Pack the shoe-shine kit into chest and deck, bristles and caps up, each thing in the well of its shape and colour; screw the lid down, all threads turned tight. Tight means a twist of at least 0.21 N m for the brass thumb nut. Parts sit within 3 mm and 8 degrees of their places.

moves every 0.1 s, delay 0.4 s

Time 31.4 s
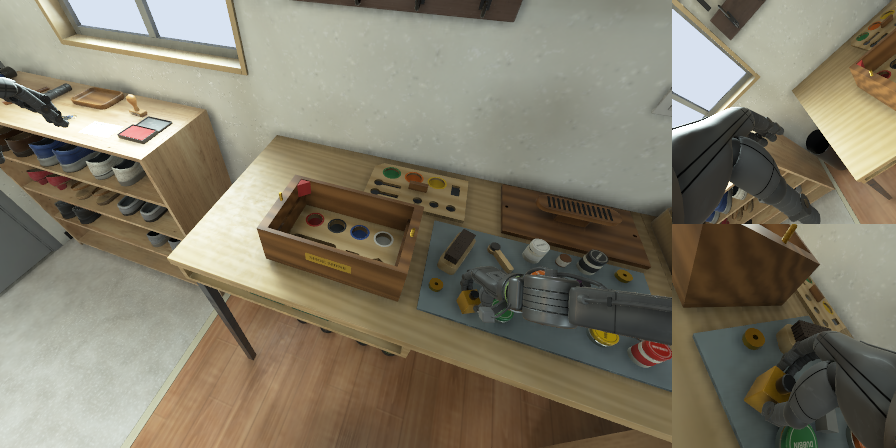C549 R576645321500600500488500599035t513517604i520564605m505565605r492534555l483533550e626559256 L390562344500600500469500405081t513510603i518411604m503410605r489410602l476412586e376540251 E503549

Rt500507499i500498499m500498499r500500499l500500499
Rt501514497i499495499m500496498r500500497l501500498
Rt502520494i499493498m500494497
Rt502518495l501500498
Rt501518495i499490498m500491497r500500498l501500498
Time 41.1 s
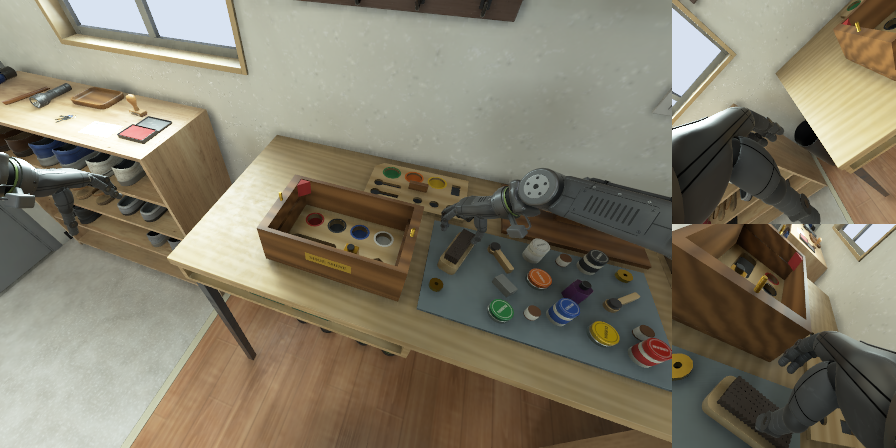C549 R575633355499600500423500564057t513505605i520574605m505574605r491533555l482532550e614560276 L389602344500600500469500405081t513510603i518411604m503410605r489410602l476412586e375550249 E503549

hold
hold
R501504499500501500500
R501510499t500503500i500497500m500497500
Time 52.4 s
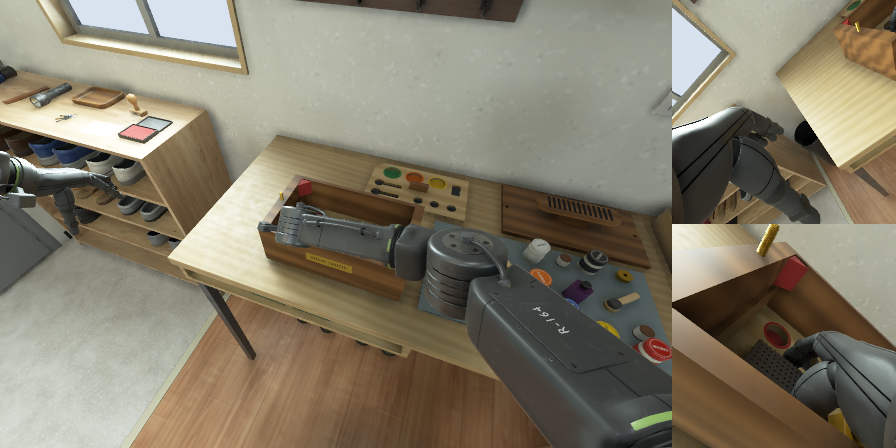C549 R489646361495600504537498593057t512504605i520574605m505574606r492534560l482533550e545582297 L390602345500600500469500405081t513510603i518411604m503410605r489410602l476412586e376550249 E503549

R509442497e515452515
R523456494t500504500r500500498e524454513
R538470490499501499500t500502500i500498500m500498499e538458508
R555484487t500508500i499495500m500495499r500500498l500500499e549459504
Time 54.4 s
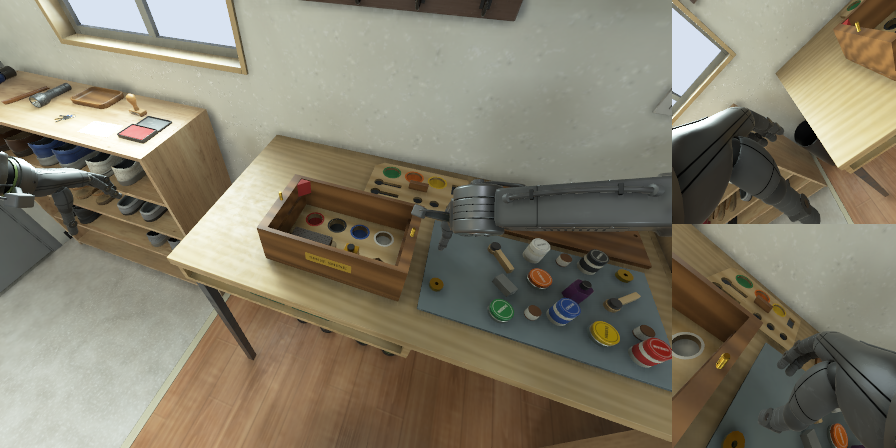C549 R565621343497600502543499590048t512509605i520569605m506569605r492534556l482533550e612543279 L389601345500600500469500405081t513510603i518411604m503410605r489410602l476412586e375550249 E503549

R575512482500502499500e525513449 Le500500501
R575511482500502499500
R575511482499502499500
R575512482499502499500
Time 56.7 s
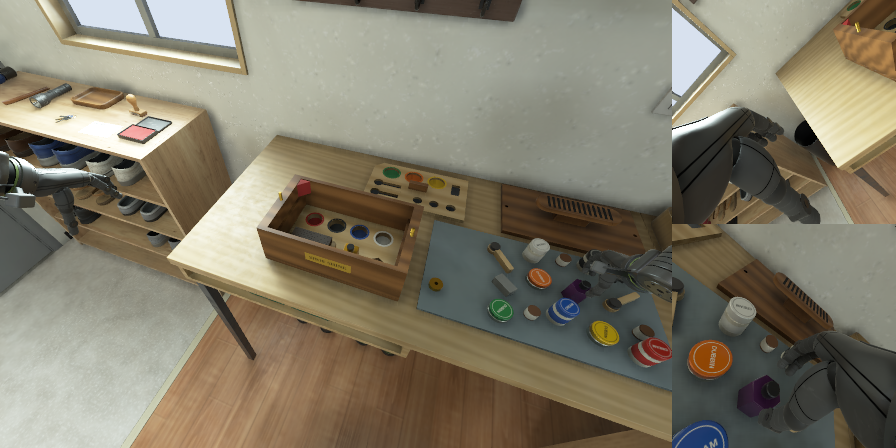C549 R637638326499600500548500588048t512509605i520569605m506569605r492534556l482533550e631555241 L389602345500600500469500405081t513510603i518411604m503410605r489410602l476412586e375550249 E503549

R499521500t501509499i500496500m500496500r500500498l500500498
R500516499t500501500i500499500m500499500r500500499l501500500
Rt500507499i500495499m500496499l500500499
Rt500498500i500499500m500499500r500500501l500500501
Rt500502500i500498500m500498500
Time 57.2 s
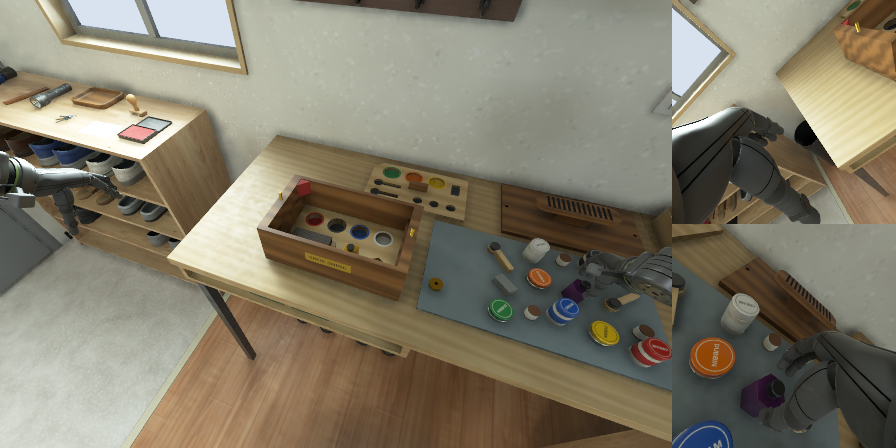C549 R637641327499600500548500588044t513511605i520568605m506568605r492534556l482533550e631556243 L389602345500600500469500405081t513510603i518411604m503410605r489410602l476412586e375550250 E503549

R500500499t500503500i500496500m500496500
Ri500495500m500496500
R500500499t500499500i500495500m500498500
Rt500506499i500498500r500500499l501500499
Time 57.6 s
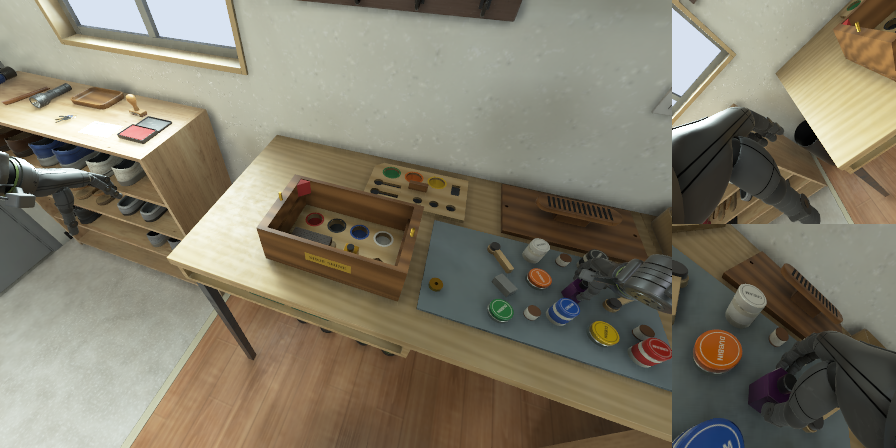C549 R637645327499600500548500588037t513516604i520565605m506565605r492534555l482533550e630557245 L389602345500600500469500405081t513510603i518411604m503410605r489410602l476412586e375550249 E503549

Rt501514497i499496499m499496499r500500498l501500498
Rt502520495i499494498m499493498
Rt502518496i499492498r500500497l501500498
Rt501518496i499490498m500491497l501500498
Rt501517496r500500498
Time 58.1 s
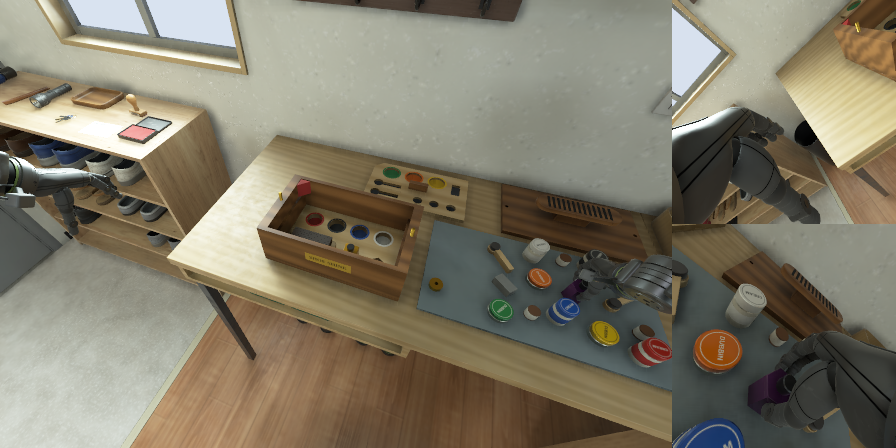C549 R637645327499600500548500588034t513517604i520562605m505563605r492534555l482533549e630557245 L389602345500600500469500405081t513510603i518411604m503410605r489410602l476412586e375550249 E503549

Rm500491498r500500498l500500498
Rr500500498l500500498
hold
R499498499r500500498l500500498
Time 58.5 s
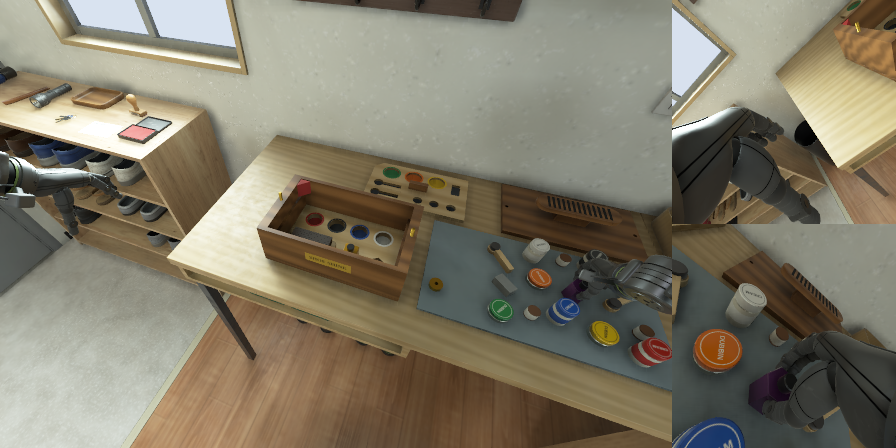C549 R637645327499600500548500588032t513518604i520563605m505563605r492534552l483533547e630557245 L389602345500600500469500405081t513510603i518411604m503410605r489410602l476412586e375550249 E503549

R496488499
R491477501500499500500
R477467503500496500500r500501499l500501499
R461463506500493499500
R447465508500490500500
R438469509500489500500
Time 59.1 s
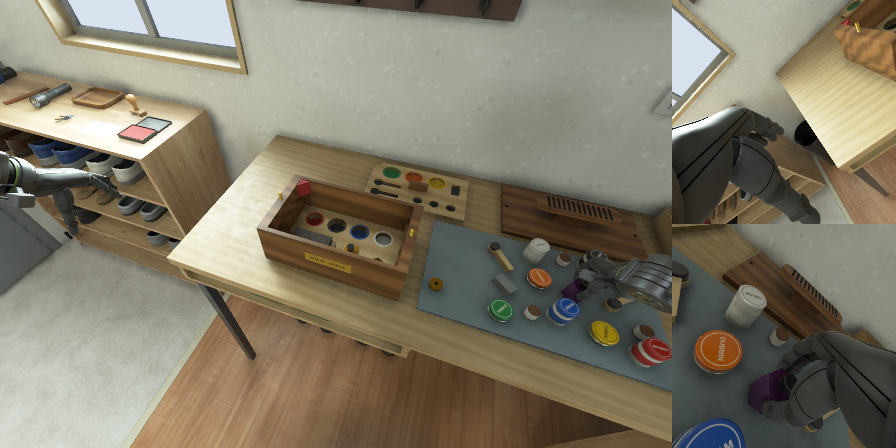C549 R637644327499600500548500588032t513518604i520562605m505562605r492533549l482533544e630557245 L389602345500600500469500405081t513510603i518411604m503410605r489410602l476412586e375550249 E503549

R433473510500488500500r499501499l500501499
R431475510500488500500
R430476510500488500500e494493525
R430476510500487501500e493492529
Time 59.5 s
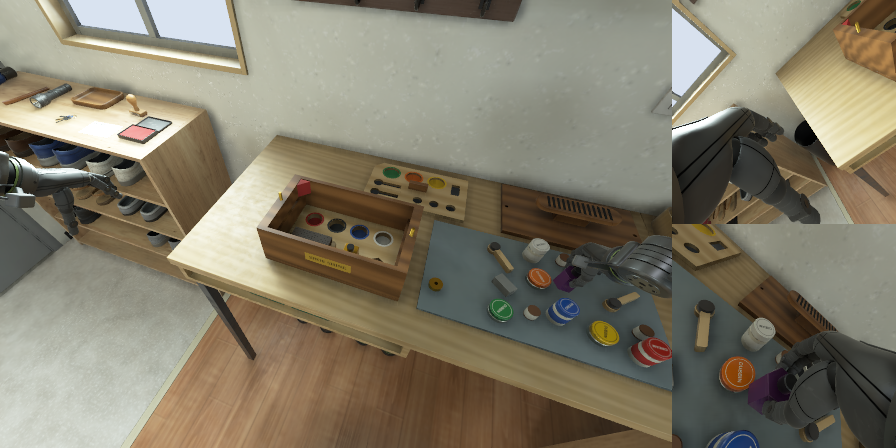C549 R623632329500600500540500592032t513518604i520562605m505562605r492534548l482534544e631554242 L389602345500600500469500405081t513510603i518411604m503410605r489410602l476412586e375550250 E503549

R430475510500487501500r500501499e490490533
R431476510500487501500
R431475510500488500500
R431476510500488500500
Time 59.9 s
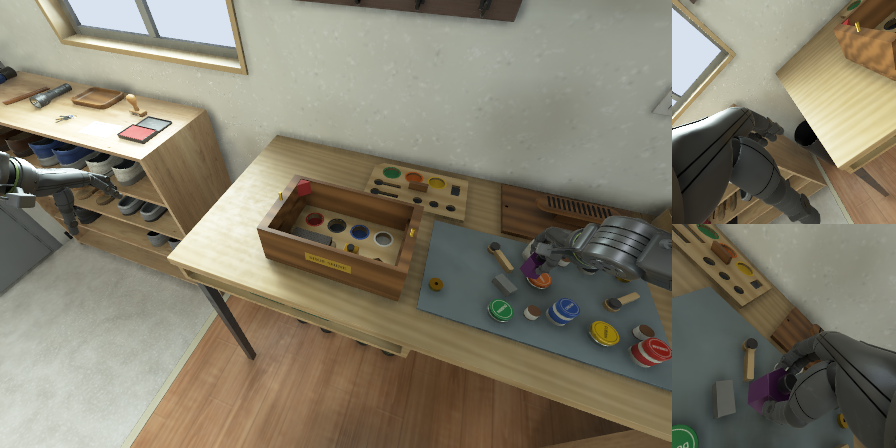C549 R604626332500600500530500595032t513518604i520562605m505562605r491535547l482535543e630554246 L389602345500600500469500405081t513510603i518411604m503410605r489410602l476412586e375550249 E503549

R431476510500488500500e478488543
R431476510500488501500
R431476510500488501500
R431477510500488501500
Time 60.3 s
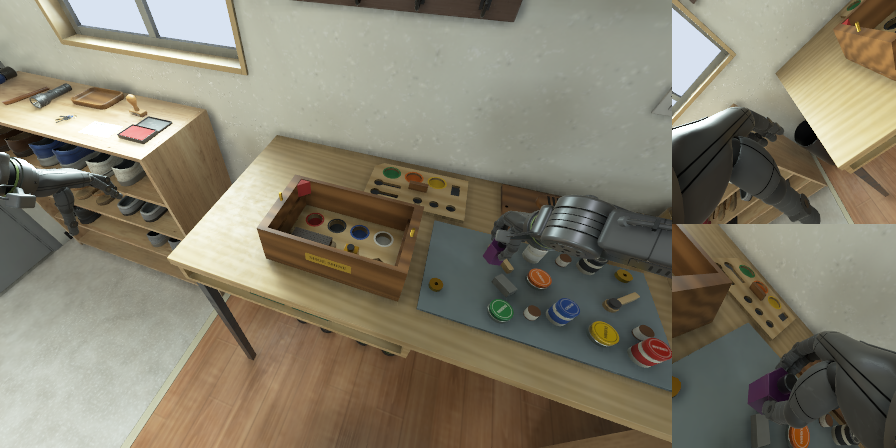C549 R580618337500600500515500599032t513518604i520562605m505562605r491536547l482535543e626550259 L389602345500600500469500405081t513510603i518411604m503410605r489410602l476412586e375550249 E503549

R430481510500487500500e464489544
R431489510500487500500e460492544
R436505509500488500500e461500540
R443522508500490501500e460511537
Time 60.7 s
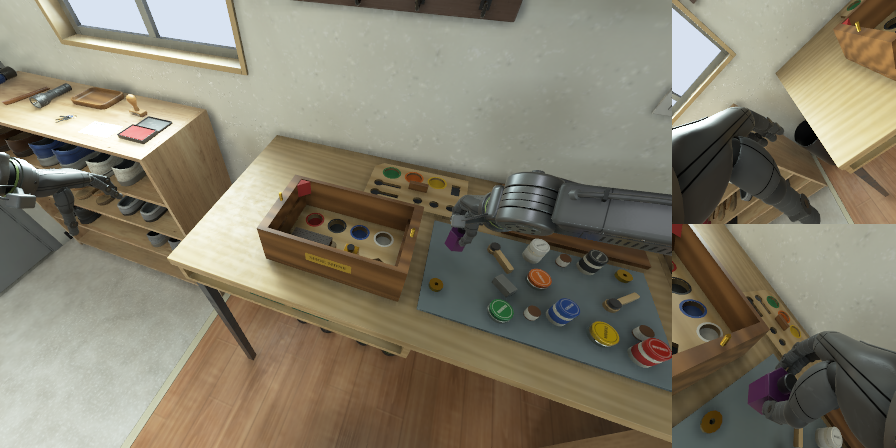C549 R559610340500600500503500600032t513518604i520562605m505562605r491536547l482535543e618547272 L389602345500600500469500405081t513510603i518411604m503410605r489410602l476412586e375550249 E503549

R454541506500492501500e464523531
R464555504501494501500e469531524
R475563502501495501500t500517496m500491497e474536518
R483564501
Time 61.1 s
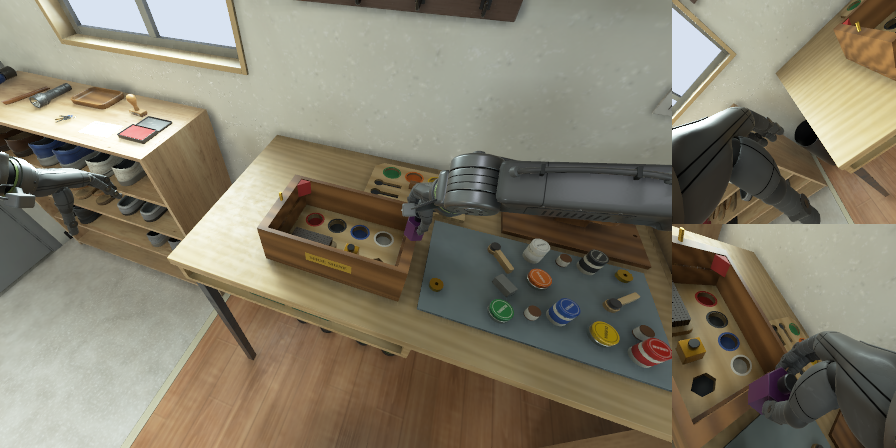C549 R541609343500600500491500600032t513518604i520562605m505562605r491536547l482535543e609545282 L389602345500600500469500405081t513510603i518411604m503410605r489410602l476412586e375550249 E503549

R491556500
R496545498
R500528498
R501515498
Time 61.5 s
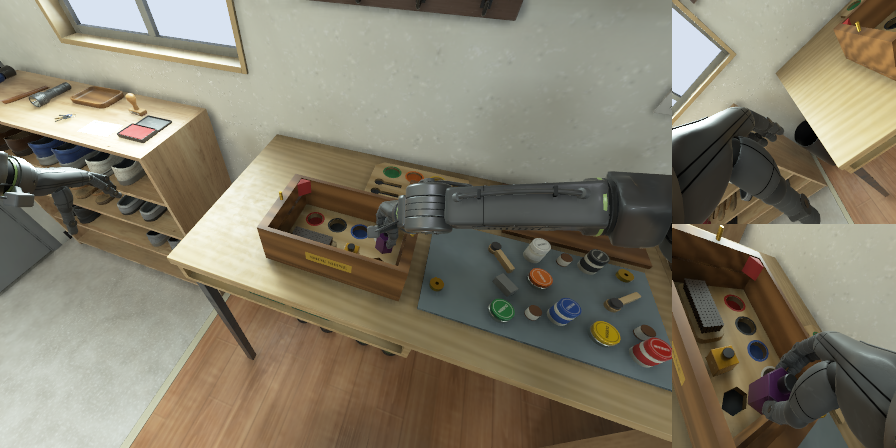C549 R529627345500600500484500599032t512518604i520562605m505562605r491536547l482535543e597555292 L389601344500600500469500405081t513510603i518411604m503410605r489410602l476412586e375550249 E503549

hold
hold
hold
hold
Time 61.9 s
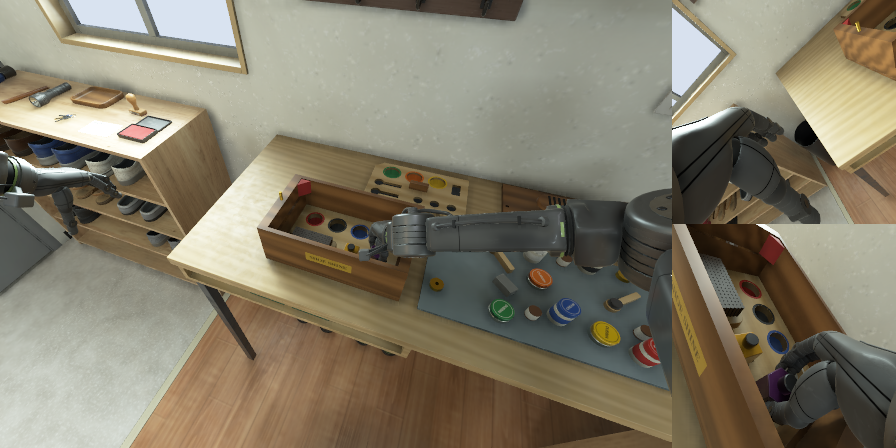C549 R527638345499600500483500599032t512518604i520562605m505562605r491536547l482535543e595562293 L389602344500600500469500405081t513510603i518411604m503410605r489410602l476412586e375550249 E503549

hold
hold
R502499499
R503499499
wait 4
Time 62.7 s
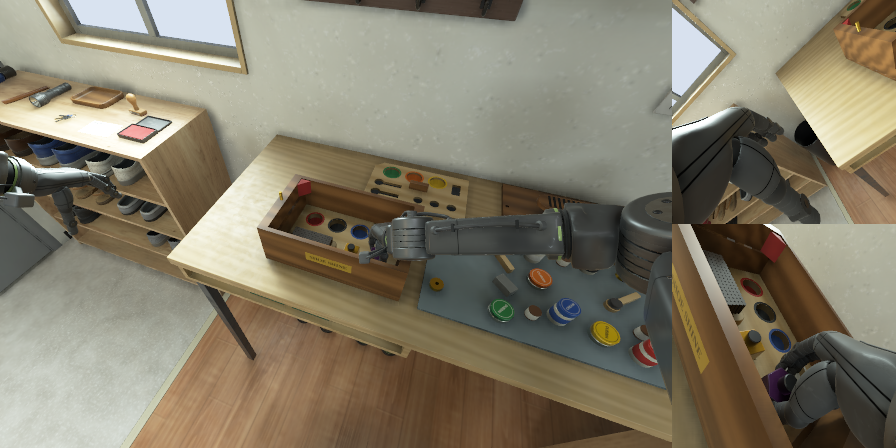C549 R527639345499600500483500599032t512518604i520562605m505562605r491536547l482535543e594563293 L389602344500600500469500405081t513510603i518411604m503410605r489410602l476412586e375550249 E503549

R500500499
R500502499500502500500
R499504498
R500505498t502518496i499492499
R500506499
R501506499
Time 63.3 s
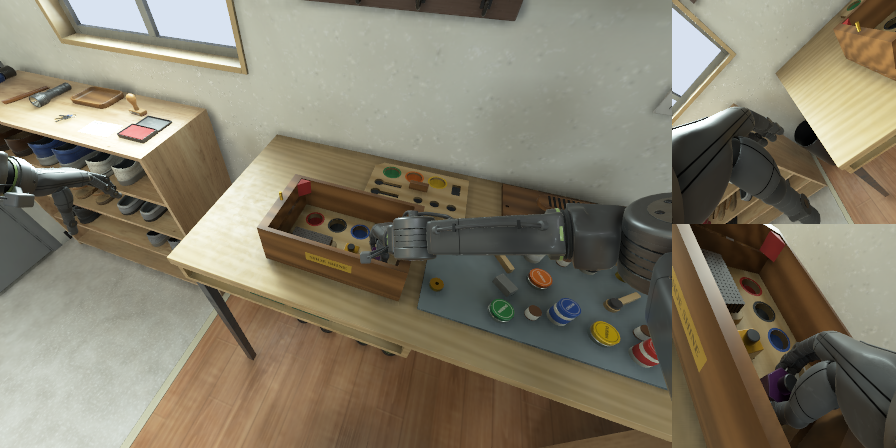C549 R528639345499600500483500599032t512518604i520562605m505562605r491536547l482535543e595563293 L389602344500600500469500405081t513510603i518411604m503410605r489410602l476412586e375550249 E503549

R501507499
R501506498
R501506498
R501506499
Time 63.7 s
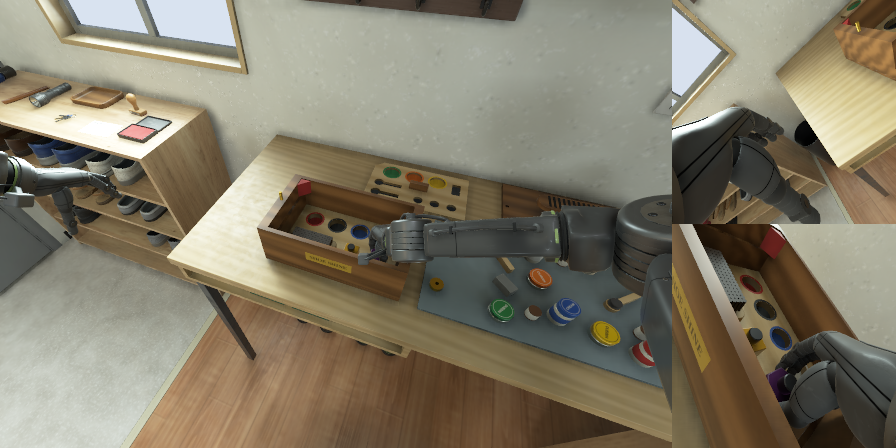C549 R527640345500600500485500599032t512518604i519562605m505562605r491536547l482535543e594564293 L389602344500600500469500405081t513510603i518411604m503410605r489410602l476412586e375550249 E503549

R501505499
hold
hold
hold
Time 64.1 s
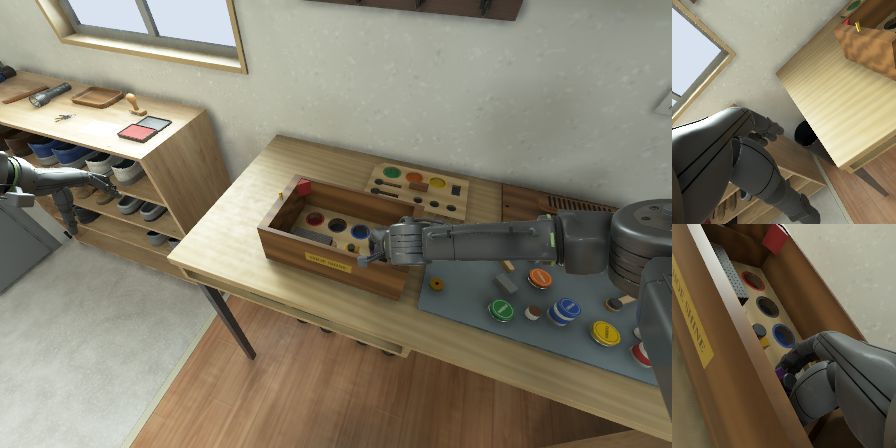C549 R527643345499600500485500599032t512518604i519562605m505562605r491536547l482535543e593566293 L389602344500600500469500405081t513510603i518411604m503410605r489410602l476412586e375550249 E503549

hold
Rt501509498i500495499m500495498
Rt501500500i500499500m500499500
Rt500499500i500501500m500501500
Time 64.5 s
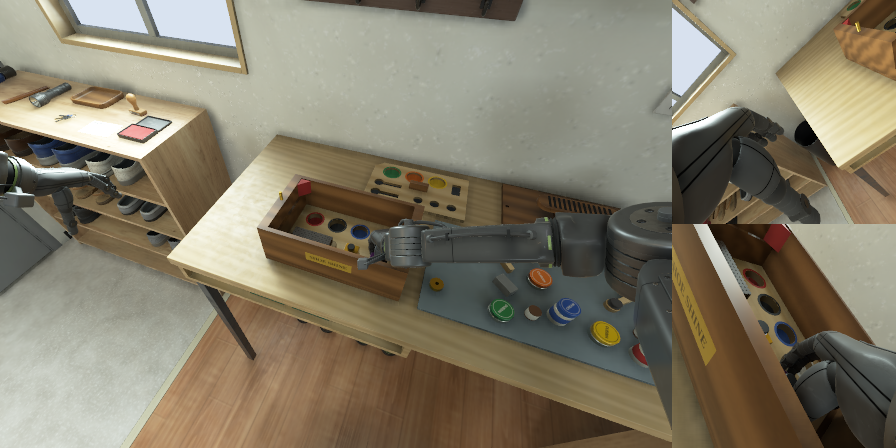C549 R527644345500600500485500599032t513518604i519562605m505562605r491536547l482535543e593566293 L389602344500600500469500405081t513510603i518411604m503410605r489410602l476412586e375550249 E503549

Rt500499500i500502500m500502500
Rt500499500i500503500m500502500
Rt500498500i500503500m500503500
Rt500494500i500505500m500505500r500500502l500499503
R501500499r500499503
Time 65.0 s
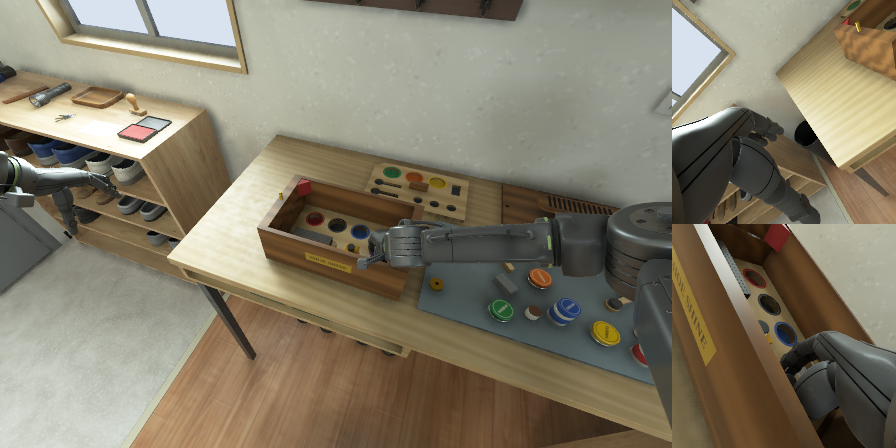C549 R527644345500600500485500599036t513516604i520564605m505564605r491536547l482535543e593566293 L389602344500600500469500405081t513510603i518411604m503410605r489410602l476412586e375550249 E503549

Ri500502500m500502500r500498506l500498505
Rr500499503l500499503
hold
Rr500500502l501500501
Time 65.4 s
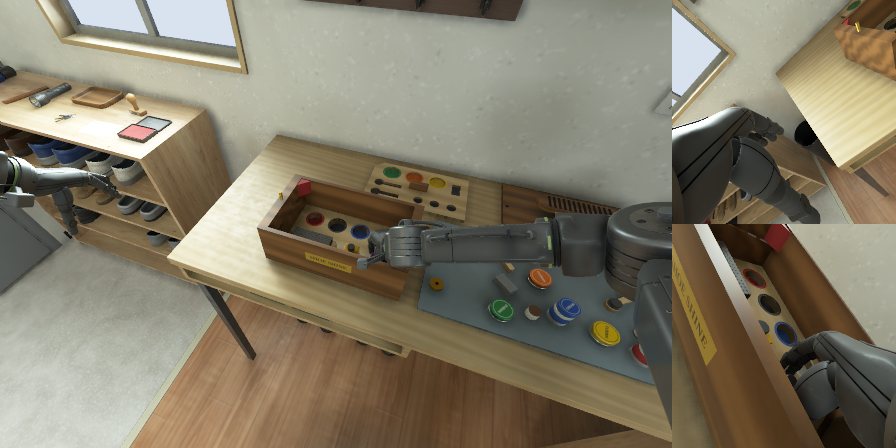C549 R527644345500600500485500599045t513511604i520569606m506569605r491535548l482534544e593566293 L389602344500600500469500405081t513510603i518411604m503410605r489410602l476412586e375550249 E503549

Rl501500501
hold
Rr500500502l500500501
Rl500500502
hold
R501492499m500501500r500500501
R501479499e502484502
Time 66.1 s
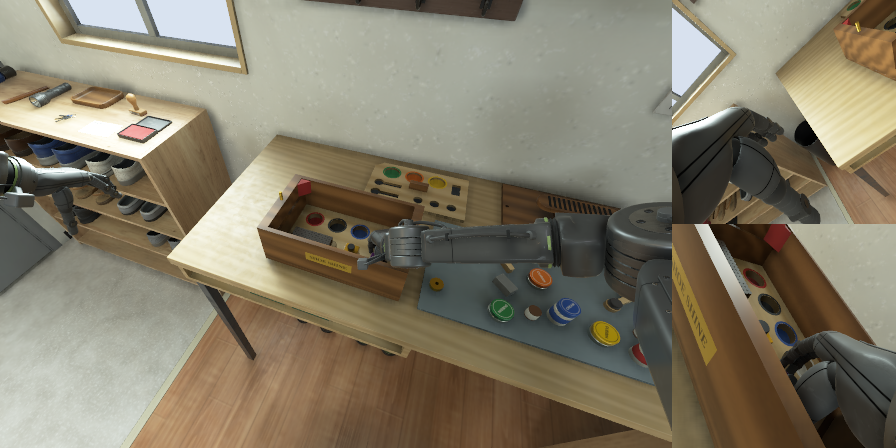C549 R527644345500600500485500599047t513510604i520569605m506569605r492534554l482533549e593566293 L389602344500600500469500405081t513510603i518411604m503410605r489410602l476412586e375550249 E503549

R501462499t500499500i500501500m500502500
R502447499
R508440496
R519440493500500499500t500499500e522463489
R535446489e533465478
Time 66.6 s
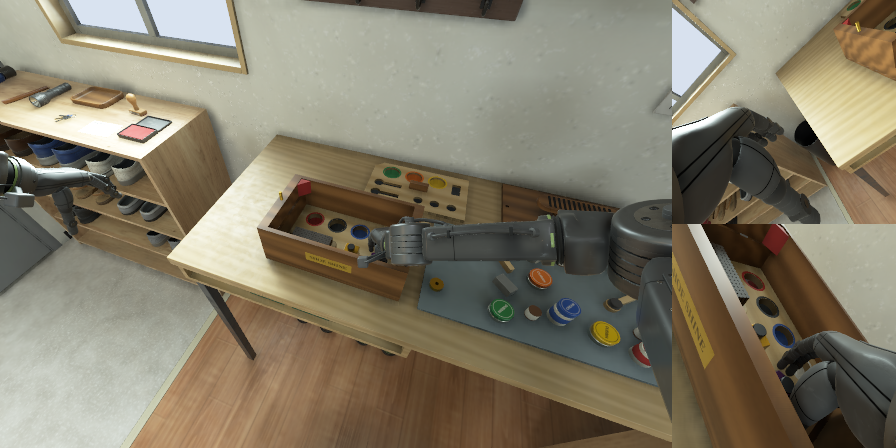C549 R527640345499600500485500599047t513510604i520569605m506570605r492534555l482533550e594563293 L389602344500600500469500405081t513510603i518411604m503410605r489410602l476412586e375550249 E503549

R551454486e542470467
R562465482499500499500e547477458
R570476480499500498500e549487450
R574485478e548491444
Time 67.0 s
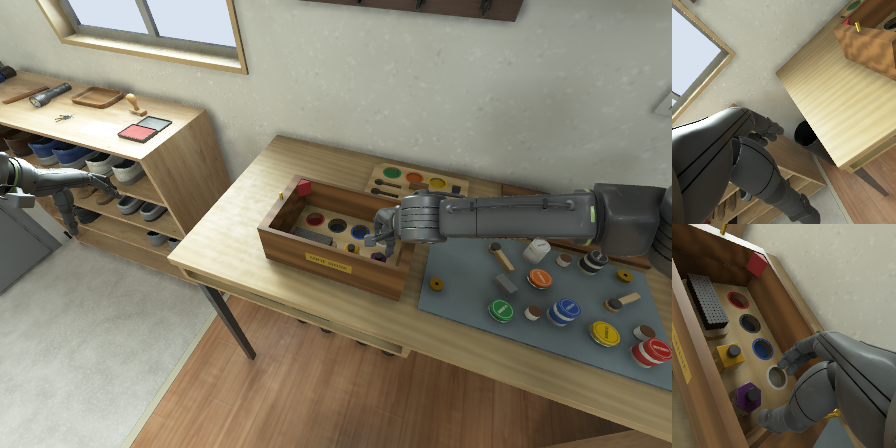C549 R532622344500600501485499599049t512509604i520570605m506571605r492534555l482533550e601553290 L390602344500600500469500405081t513510603i518411604m503410605r489410602l476412586e375550249 E503549

R576490478500500498500
R577493478500500498500
R577494478500500497500
R577494478
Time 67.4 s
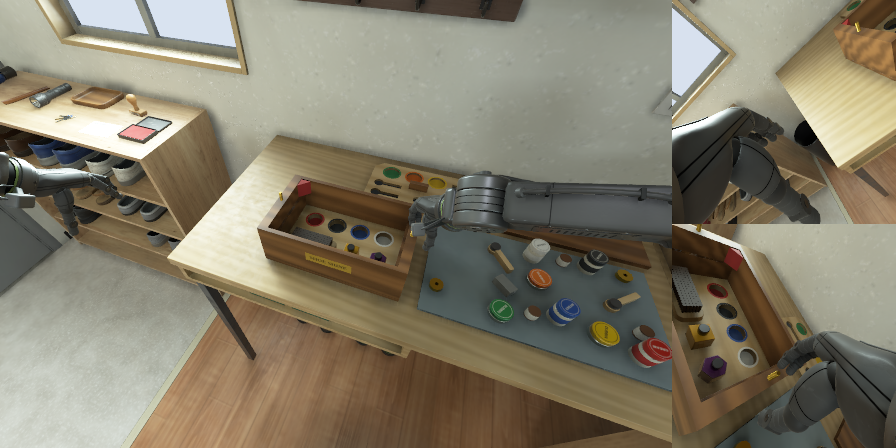C549 R551613339502600501485500599049t512508604i520570605m506571605r492534555l482533550e615547276 L389602345500600500469500405081t513510603i518411604m503410605r489410602l476412586e375550249 E503549

R577494478500500497500
R577494478
R576494478500500498500
R576494478500500498500
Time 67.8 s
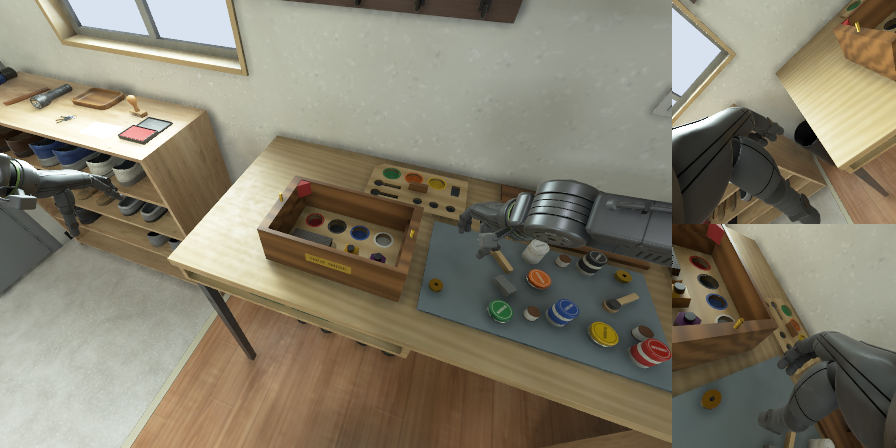C549 R574612332504600501485500599049t512508604i520570605m506571605r492534555l482533550e627548256 L389603345500600500469500405081t513510603i518411604m503410605r489410602l476412586e375550249 E503549

R576494478e505513449
R576494478500500497500e501513455
R576494478e499512461
R575493479501499497500e498511467
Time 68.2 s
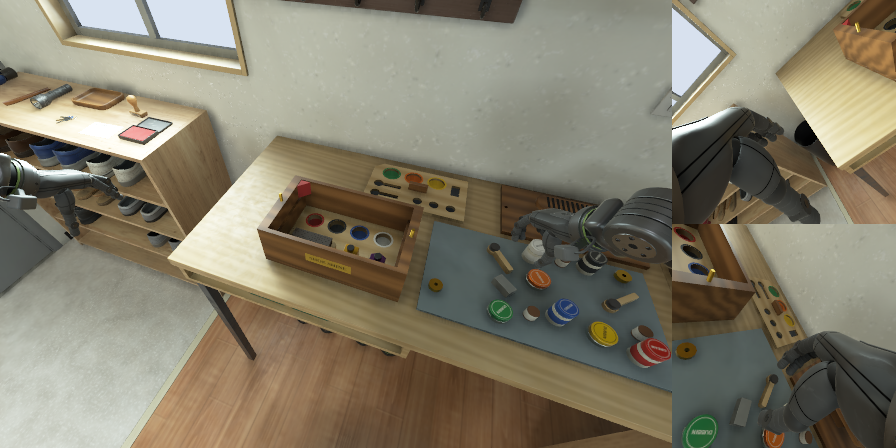C549 R598610326506600501485500599049t512508604i520570605m506571605r492534555l482533550e632551236 L389603345500600500469500405081t513510603i518411604m503410605r489410602l476412586e375550250 E503549

R573494479
R565495481
R554496484500500498500
R538496488
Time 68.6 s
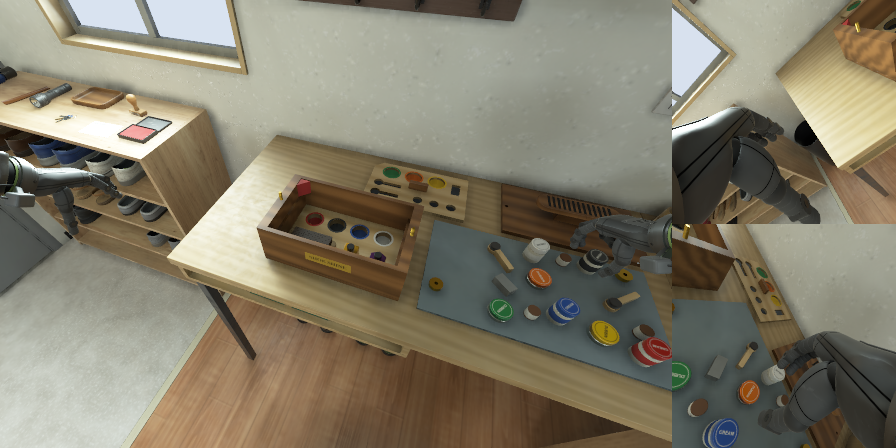C549 R618607320507600501485500599049t512508604i520570605m506571605r492534555l482533550e632553226 L389602345500600500469500405081t513510603i518411604m503410605r489410602l476412586e375550250 E503549

R522497493
hold
R503499498
hold
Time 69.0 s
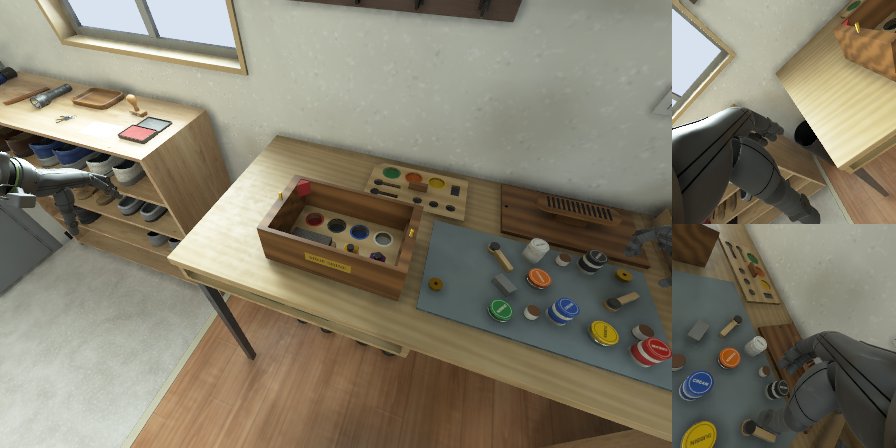C549 R639606315509600502484500599049t512508604i520570605m506571605r492534555l482533550e631556218 L389602345500600500469500405081t513510603i518411604m503410605r489410602l476412586e375550250 E503549

hold
hold
hold
hold
R499500499
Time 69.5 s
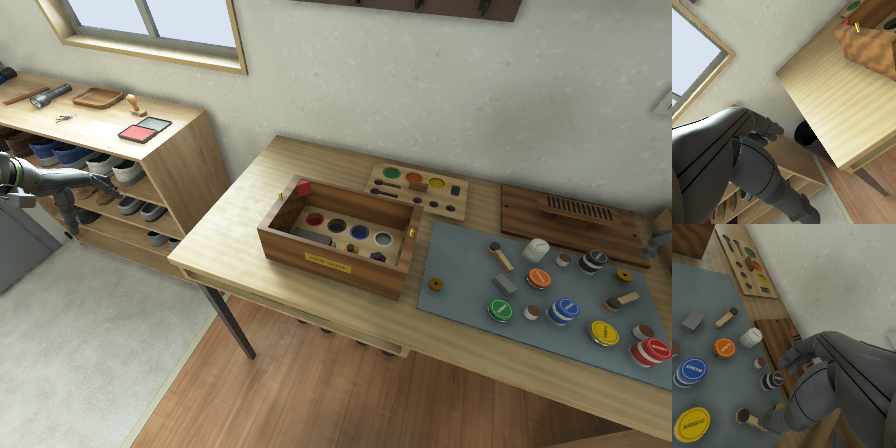C549 R642606314510600501484500599049t512508604i520570605m506571605r492534555l482533550e631556218 L389602345500600500469500405081t513510603i518411604m503410605r489410602l476412586e375550250 E503549

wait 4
B507503500
B519509500
B532515500
R497500506 B543520500
B550523500
B554524500
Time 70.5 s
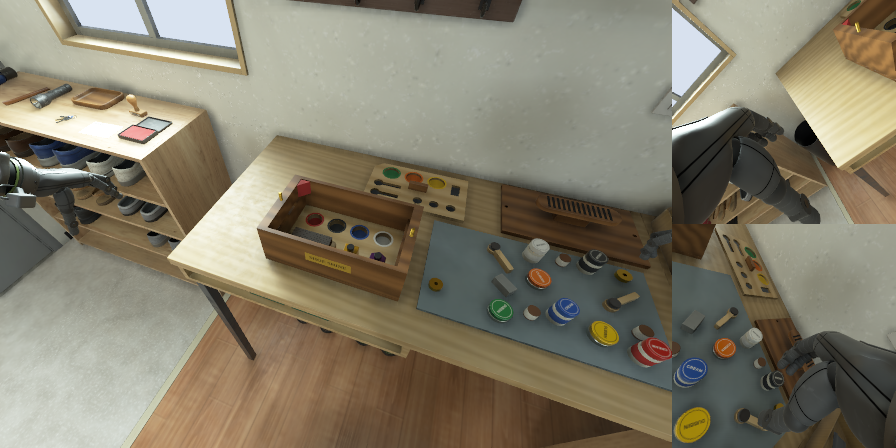C548 R641606314510600502484500599049t512508604i520570605m506571605r492534555l482533550e630556221 L389601345500600501469500405081t513510603i518411604m503410605r489410602l476412586e374550253 E503549

B552524501
B547521501
B538517500
B526511500
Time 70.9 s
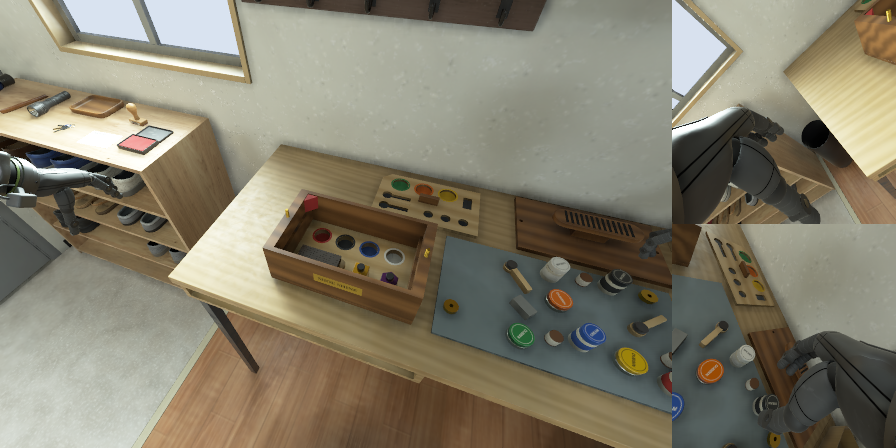C549 R641606314510600502484500599049t512508604i520570605m506571605r492534555l482533550e631556218 L389602345500600500469500405081t513510603i518411604m503410605r489410602l476412586e375549251 E503549

B512506500
hold
hold
hold
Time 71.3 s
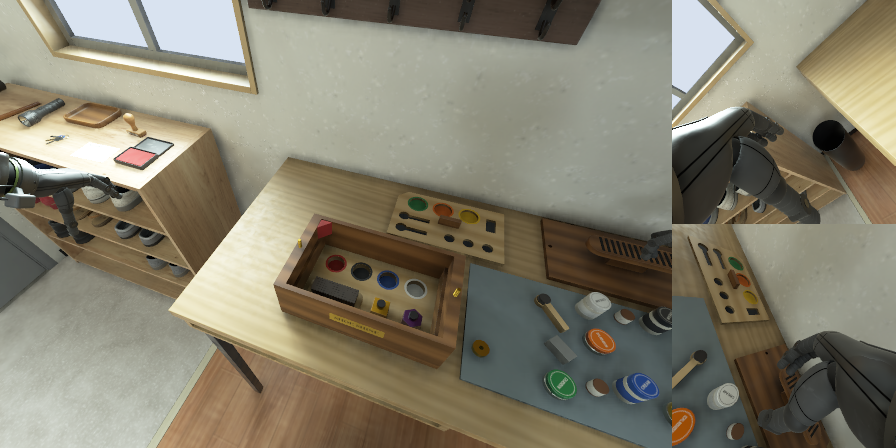C549 R642606313510599501484500599049t512508604i520570605m506571605r492534555l482533550e632556216 L389602344500600500469500405081t513510603i518411604m503410605r489410602l476412586e375550248 E503549

hold
hold
hold
hold
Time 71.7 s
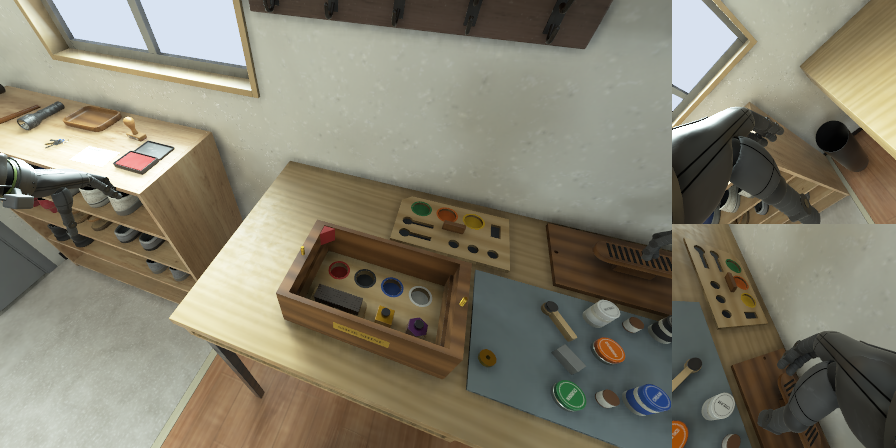C549 R642605313510599502484500599049t512508604i520570605m506571605r492534555l482533550e631556217 L389601344500600500469500405081t513510603i518411604m503410605r489410602l476412586e375550249 E503549

hold
hold
hold
hold
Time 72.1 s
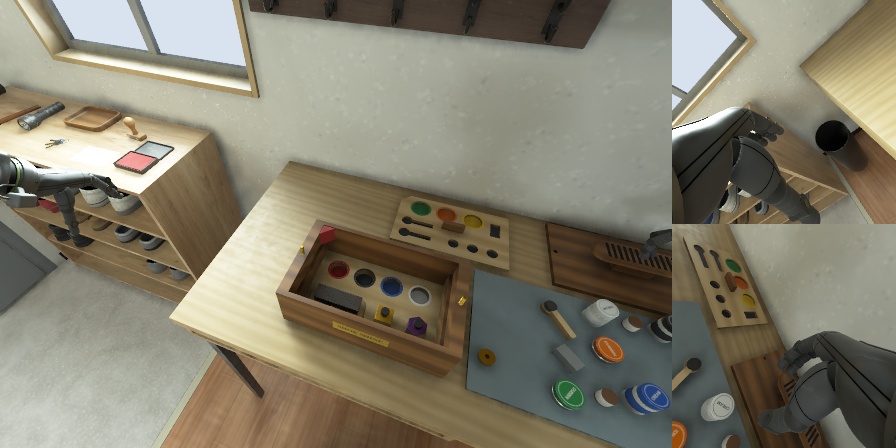C549 R642606314510600501484500599049t512508604i520570605m506571605r492534555l482533550e631556217 L389602345500600500469500405081t513510603i518411604m503410605r489410602l476412586e375549249 E503549

hold
hold
E499501
E486507
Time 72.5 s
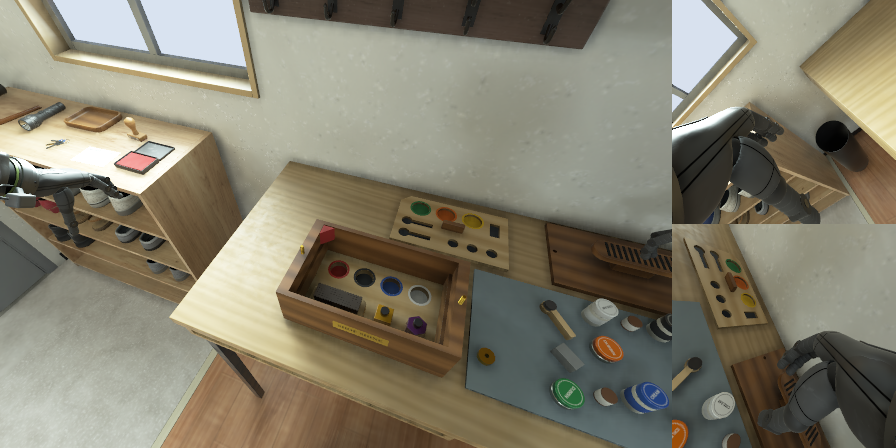C549 R641606314510600502484500599049t512508604i520570605m506571605r492534555l482533550e631556218 L389602345500600500469500405081t513510603i518411604m503410605r489410602l476412586e375550250 E503549

E466517
E451524
E455522
hold
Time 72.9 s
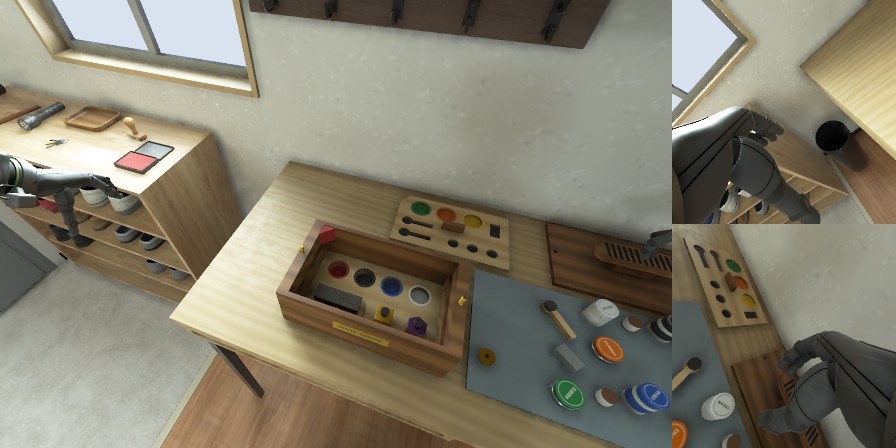C549 R641606314510600501484500599049t512508604i520570605m506571605r492534555l482533550e631556218 L389602345500600500469500405081t513510603i518411604m503410605r489410602l476412586e375550249 E503549

hold
hold
hold
hold
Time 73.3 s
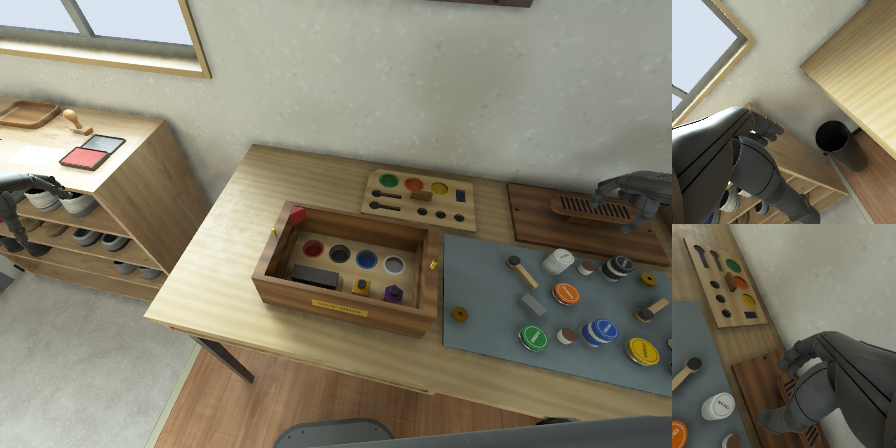C553 R626604335510600503469500595049t512508604i520570605m506571605r492534555l482533550e631554239 L372600327500600500484500401081t513510603i518411604m503410605r489410602l476412586e373548231 E494553

hold
R500501499500499500500
R500508499500496501500
R500517499500491502500
R500529499499485503500
R501537499498480503500
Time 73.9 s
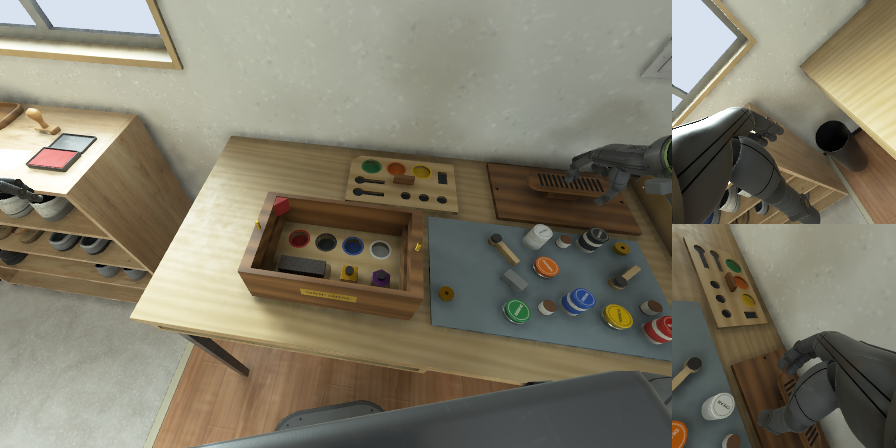C554 R621603341509600503465500594049t512508604i520570605m506571605r492534555l482533550e630554245 L368600321500600500488500401081t513510603i518411604m503410605r489410602l476412586e373547225 E491554

R501543499498477504500
R502545499498476504500
R502545499498476503500
R502543499498478503500
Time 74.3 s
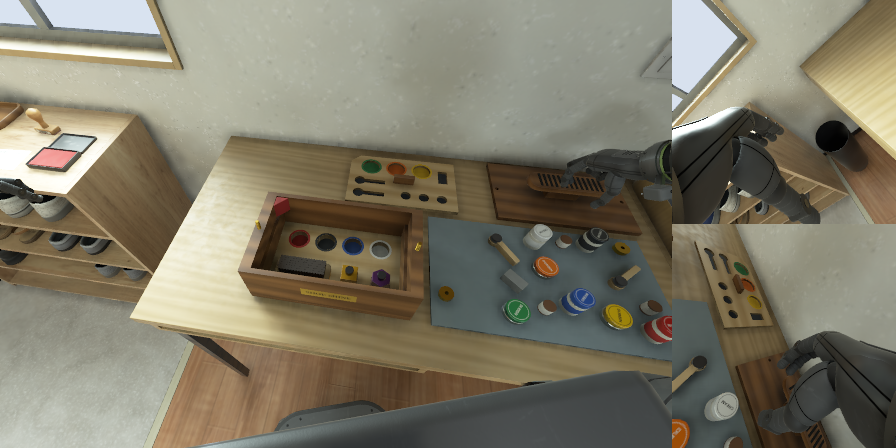C554 R621608342508600504458500591049t512508604i520570605m506571605r492534555l482533550e630554246 L368600321500600500488500401081t513510603i518411604m503410605r489410602l476412586e373547225 E491554

R501539499499481502500e489503538
R500533500499485502500e490508531 Le500501501
R499522499500490501500
R499512499
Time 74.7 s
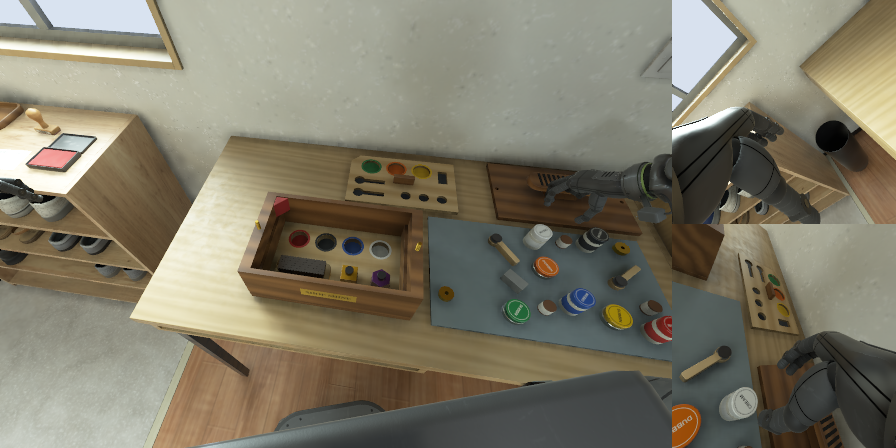C554 R621623341502600501434500575049t512508604i520570605m506571605r492534555l482533550e628552258 L368600321500600500488500401081t513510603i518411604m503410605r489410602l476412586e373547225 E491554

R500504499500498500500
hold
hold
hold
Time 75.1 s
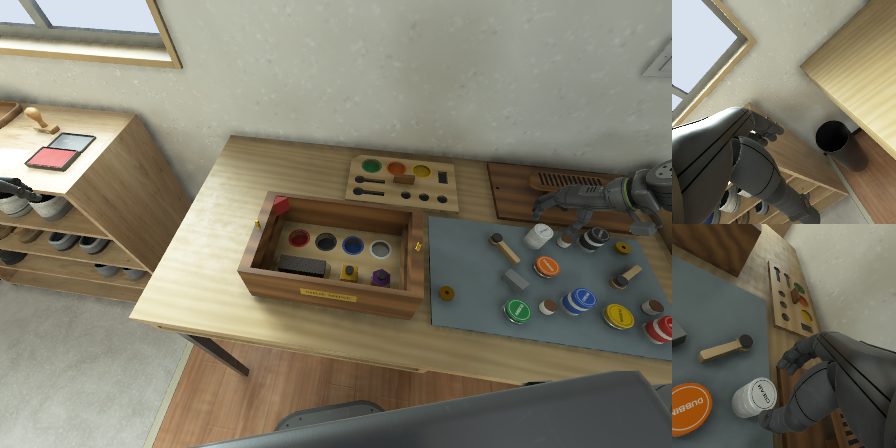C554 R621632341500600500424500565049t512508604i520570605m506571605r492534555l482533550e626552265 L368599321500600500488500401081t513510603i518411604m503410605r489410602l476412586e373547225 E491554

R500506499
R500512499t500503500i500498500m500497500
R500519499i500499500m500499500
R501521499t501509500i500496500m500496500r500500499l501500499e494510509
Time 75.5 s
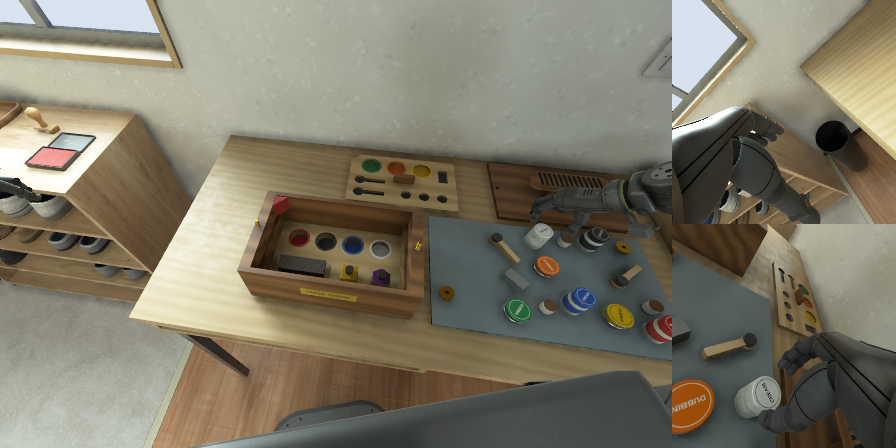C554 R621633341500600500423500563049t512508604i520570605m506571605r492534555l482533550e626553266 L368599321500600500488500401081t513510603i518411604m503410605r489410602l476412586e373547225 E491554

R500517499t500501500i500499500m500500501r500499500l501500500e496510507
R500510498t500507500i500496500m500496500r500500499l500500499
Rt500498500i500499500m500499500r500500501l500500501
Rt500502500i500497500m500497500
